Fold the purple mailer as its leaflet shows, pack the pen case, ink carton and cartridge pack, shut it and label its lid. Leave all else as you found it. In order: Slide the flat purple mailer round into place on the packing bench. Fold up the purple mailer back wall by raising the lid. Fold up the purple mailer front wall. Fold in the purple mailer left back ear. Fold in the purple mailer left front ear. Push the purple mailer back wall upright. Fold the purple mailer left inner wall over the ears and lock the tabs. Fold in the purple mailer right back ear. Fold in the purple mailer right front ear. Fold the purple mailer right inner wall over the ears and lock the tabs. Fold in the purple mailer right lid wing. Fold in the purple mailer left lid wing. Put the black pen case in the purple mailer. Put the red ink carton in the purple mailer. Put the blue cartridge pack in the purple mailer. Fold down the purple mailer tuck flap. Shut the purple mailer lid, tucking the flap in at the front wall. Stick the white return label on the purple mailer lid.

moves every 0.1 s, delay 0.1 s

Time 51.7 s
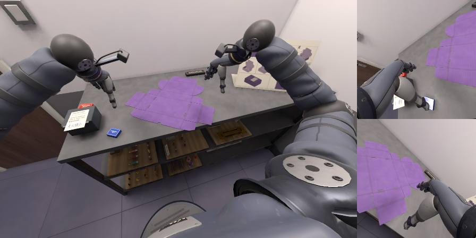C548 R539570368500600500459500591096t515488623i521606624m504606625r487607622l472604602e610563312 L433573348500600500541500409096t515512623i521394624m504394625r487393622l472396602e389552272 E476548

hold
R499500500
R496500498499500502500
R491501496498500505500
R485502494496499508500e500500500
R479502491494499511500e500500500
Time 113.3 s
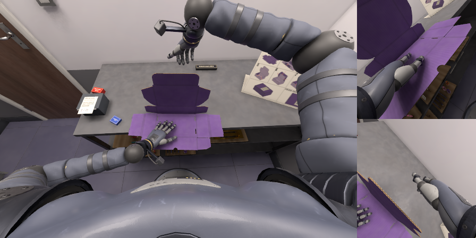C560 R505583362505598481478520595000t565596579i523581605m505584611r487579606l468569591e584542319 L481658306520597512455520413049t568412586i534355594m506343598r477353594l451376582e384603255 E497560

Lm499502502
Lm499501501
Lm500502503
hold
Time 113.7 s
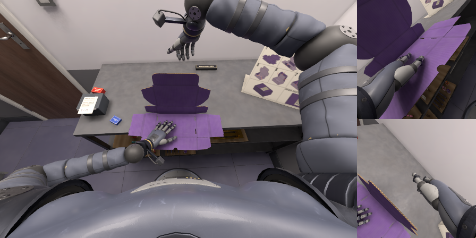C560 R505579363505598481478520595000t565596579i523581605m505584611r487579606l468569591e583540319 L481658306520597511455520413049t568412586i534355594m505343597r477352593l451376582e384603255 E497560

L499507500495498501500
L500507502495497501500
L500507503495497501500m499502502
L501507503495497501500
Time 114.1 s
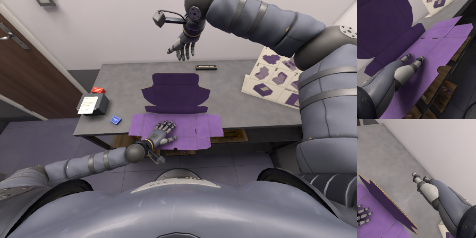C560 R505580363505598481478520595000t565596579i523581605m505584611r487579606l468569591e583540319 L481658307520597512457520412049t568412586i534355594m506343598r478352594l451376582e384604255 E497560

L501507503495497501500m499501501
L500506503494497501500m499499498r498509510
L499497501m498498497
L499489499m498498496r497508509
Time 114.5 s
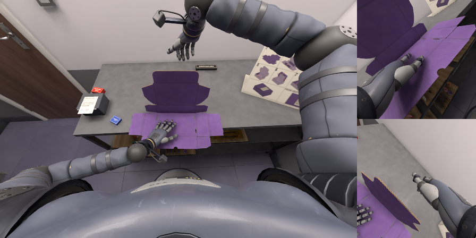C560 R505580363505598481478520595000t565596579i523581605m505584611r487579606l468569591e583540319 L482658308520597513460520410048t568412586i534355594m506345600r478354596l451376582e386605255 E497560

L499491499m499499497
L499496499m501498497r498502503
hold
Lr499498498
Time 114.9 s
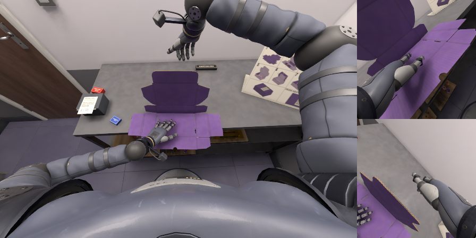C560 R505580363505598480478520595000t565596579i523581605m505584611r487579606l468569591e583540319 L482654307519598509461516410048t568412586i534355594m505346601r476359602l451376582e385604257 E497560

Lr500496496
R500499500 L500500500r500495495
R500495500e500492500 L500495500r501496495e500494502
R500487500e500484500 L500487500r501497496e500486501
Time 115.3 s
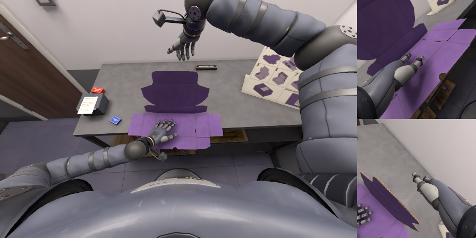C560 R505579362505598480478520595000t565596579i523581605m505584611r487579606l468569591e583540319 L482654307519598508461515409048t568412586i534355594m506346601r476355598l451376582e385604257 E497560

R500479500e500479500 L500479500r501497496e500480500
R500476499e500477500 L500476499e500479500
R500476500e499478500 L500476499e500479501
R500480500e500481500 L500480500e500480501
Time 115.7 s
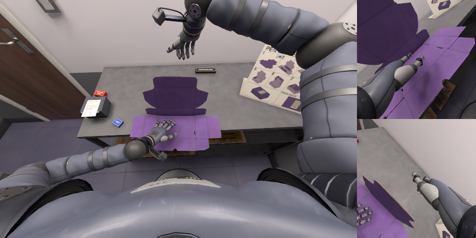C560 R505578363505598481478520595000t565596579i523581605m505584611r487579606l468569591e583539319 L482653307519598508461515409048t568412586i534355594m506346601r477355597l451376582e385605257 E497560

R500488500e500484500 L500488500e502483499
L500496500e502492499
Le501498500
R500500500
